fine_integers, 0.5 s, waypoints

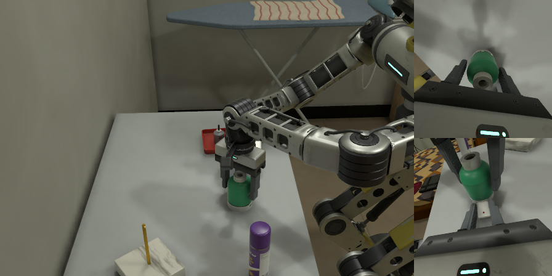R 499 56 19, 16 87 -47, 98 -18 0, 27. L 508 105 52, 0 0 -100, 73 -68 0, 70. Base. Camera 662 963 769, -8 -83 -55, -99 11 -3
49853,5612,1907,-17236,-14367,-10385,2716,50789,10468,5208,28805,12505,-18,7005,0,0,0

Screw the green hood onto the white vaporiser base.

49847,5603,1930,-17229,-14356,-10378,1789,50797,10472,5258,20643,23656,11,7004,-23,0,3
